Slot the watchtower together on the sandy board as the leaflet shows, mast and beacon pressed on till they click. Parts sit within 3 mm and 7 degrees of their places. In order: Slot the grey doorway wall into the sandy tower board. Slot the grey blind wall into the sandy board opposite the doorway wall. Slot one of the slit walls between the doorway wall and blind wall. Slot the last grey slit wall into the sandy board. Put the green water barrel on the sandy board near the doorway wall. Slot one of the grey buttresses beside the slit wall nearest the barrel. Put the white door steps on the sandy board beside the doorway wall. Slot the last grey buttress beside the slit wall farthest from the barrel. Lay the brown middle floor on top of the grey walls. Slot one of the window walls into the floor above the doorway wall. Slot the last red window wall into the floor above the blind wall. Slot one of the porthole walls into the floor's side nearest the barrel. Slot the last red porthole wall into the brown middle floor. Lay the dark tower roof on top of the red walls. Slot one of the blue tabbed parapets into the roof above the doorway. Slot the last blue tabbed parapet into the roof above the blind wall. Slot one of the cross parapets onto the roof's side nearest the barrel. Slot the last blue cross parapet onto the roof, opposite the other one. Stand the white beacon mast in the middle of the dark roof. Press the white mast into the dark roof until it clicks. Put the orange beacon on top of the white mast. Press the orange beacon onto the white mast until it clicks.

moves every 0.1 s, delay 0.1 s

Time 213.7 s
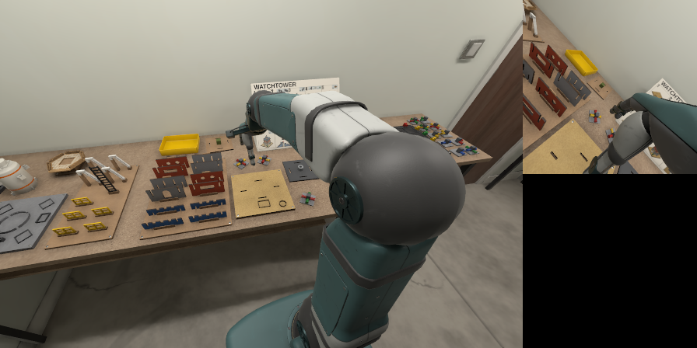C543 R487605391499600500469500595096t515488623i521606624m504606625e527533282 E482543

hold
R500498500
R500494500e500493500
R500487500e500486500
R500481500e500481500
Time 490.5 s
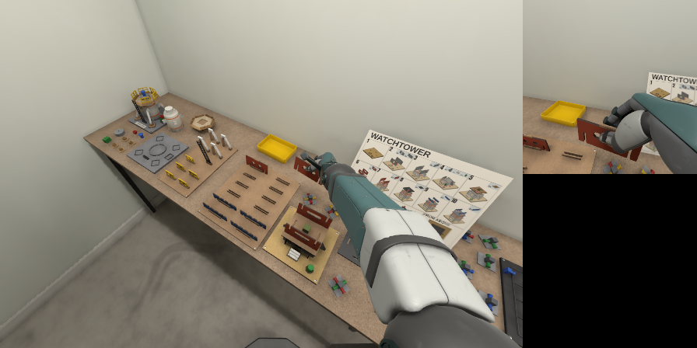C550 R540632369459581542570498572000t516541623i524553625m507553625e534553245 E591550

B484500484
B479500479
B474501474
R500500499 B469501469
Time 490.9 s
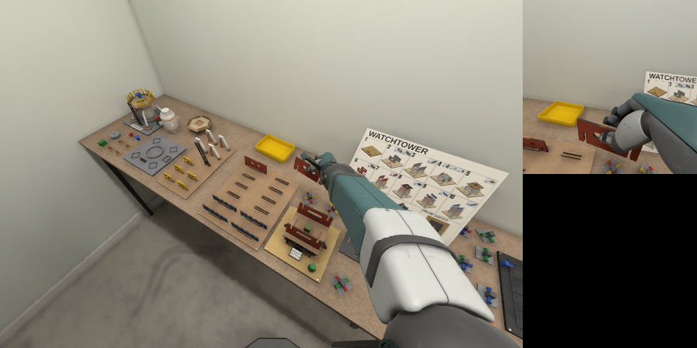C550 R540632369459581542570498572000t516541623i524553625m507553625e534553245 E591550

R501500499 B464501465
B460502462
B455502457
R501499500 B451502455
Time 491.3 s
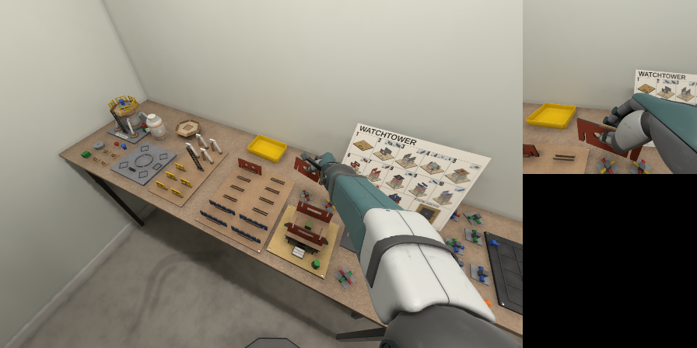C550 R540632369459581542570498572000t516541623i524553625m507553625e533553245 E591550

B447503452
R500500500501500500500 B443503447
B440503446
R500500500500500500500 B437503444
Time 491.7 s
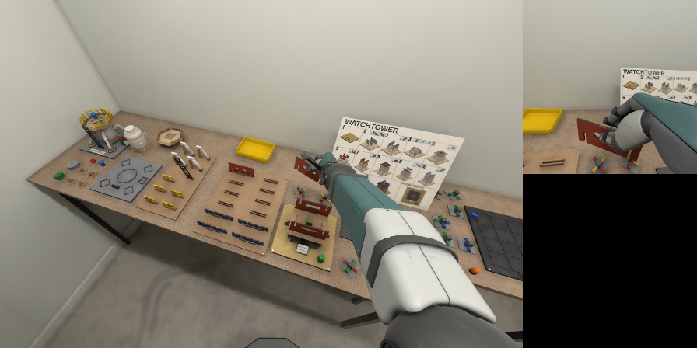C550 R540632369459581543570498572000t516541623i524553625m507553625e532553245 E591550

B434504440
B432504437
B430505437
B428505435
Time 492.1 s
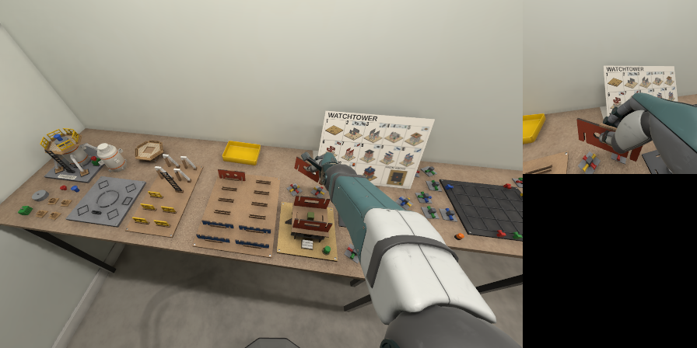C550 R541631369459581542570498572000t516541623i524553625m507553625e535553246 E591550

B427505435
B426505435
B426505434
B426505433
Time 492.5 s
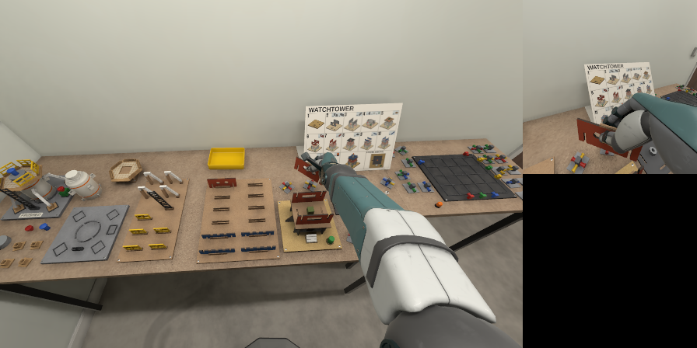C550 R540632369459581542570498572000t516541623i524553625m507553625e535553245 E591550

B426505433
B427505434
B429505436
B429505437
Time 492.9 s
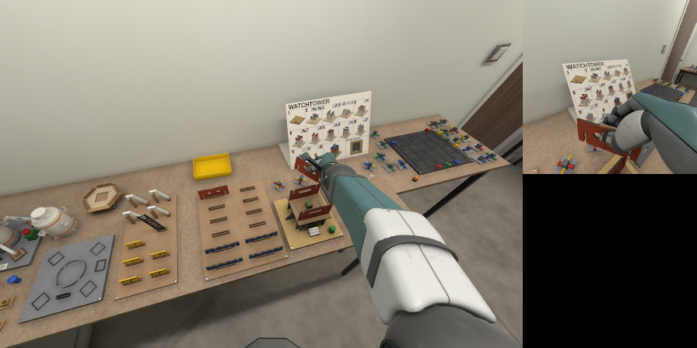C550 R541631369459581542570498572000t516541623i524553625m507553625e532553245 E591550

B431505439
B433504441
B436504443
B439504445
